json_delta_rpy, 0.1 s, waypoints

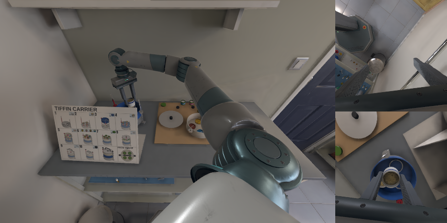R 690 -295 1044, 0 -1 -100, -7 100 -1, 49. L 198 555 1193, 0 0 -100, 0 100 0, 128. Base. Head -45 41. Camera 113 -58 1463, 53 -53 -66, -70 -71 0

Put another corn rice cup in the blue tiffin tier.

{"right": {"position": {"x": -8.5, "y": 18.2, "z": -13.4}, "rotation": {"roll": 0.2, "pitch": -0.2, "yaw": 2.9}, "grip": 0.36}, "left": {"position": {"x": 0.6, "y": 0.1, "z": -0.1}, "rotation": {"roll": 0.0, "pitch": -0.1, "yaw": 0.0}}, "base": {"forward": 0.0, "left": 0.1, "turn_left": 0.0}, "head": {"pan": 0.7, "tilt": -0.1}}
